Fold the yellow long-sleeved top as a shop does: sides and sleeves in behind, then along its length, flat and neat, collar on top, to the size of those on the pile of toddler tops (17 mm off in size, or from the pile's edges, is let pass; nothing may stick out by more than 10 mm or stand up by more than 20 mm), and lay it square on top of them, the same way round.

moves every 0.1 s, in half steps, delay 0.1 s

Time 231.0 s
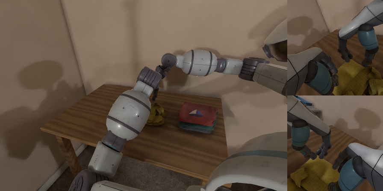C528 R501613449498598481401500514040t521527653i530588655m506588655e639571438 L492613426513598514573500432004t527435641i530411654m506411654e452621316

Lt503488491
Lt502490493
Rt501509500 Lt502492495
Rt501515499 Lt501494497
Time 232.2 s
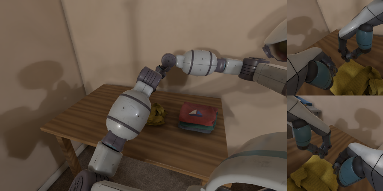C528 R501613449498598481401500514000t531583629i530590655m506588655e639571438 L492613426513598514573500432000t532415630i530408655m506411654e452621316

Rt502511492 Lt502493495
Rt502511493 Lt502493495
Rt502510493 Lt502493494
Rt503511492 Lt502492494
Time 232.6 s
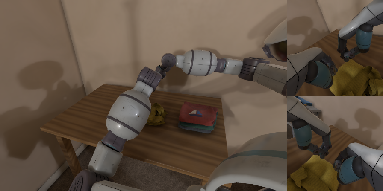C528 R501613449498598481401500514000t532588628i530594655m506588655e639571438 L492613426513598514573500432000t532413630i530407655m506411654e452621316

R501504498t503512490 L502502501499500502500t502492493
R502508496502500501500t502513485 L504506500
R506512494504500500500t492509490 L507512499496500503500t501489489
R507516490504500500500t486506495 L509518500t492488488
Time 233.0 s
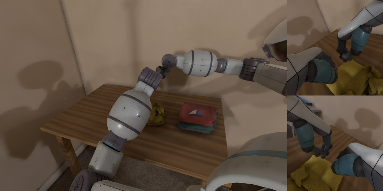C528 R501614449497598482401500514000t536590627i530597655m506588655e640572438 L492614426512598513573500432000t534412629i530405655m506411654e452621316

R509524487504500500500t486505497 L512524499496498503500t488489489
R509530487505500498500t492504498 L514530499495498504500t489490489
R510532490t496502499 L514532499t495491490
R514532491503500499500t497502500 L514534496t500492491
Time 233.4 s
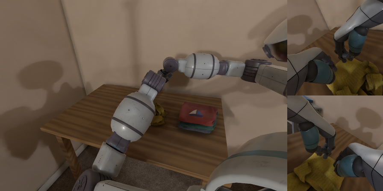C528 R503620446498599486401500514000t527589629i529598655m506588655e642574437 L495620425509599510573500432000t522408625i530404655m506411654e454623317

R514536494t496502499 L512536495t501493491
R513532493 L514534496t500492491
R517522493t496502499 L519522494
R524510490t497503498e525498495 L525510491t500493491
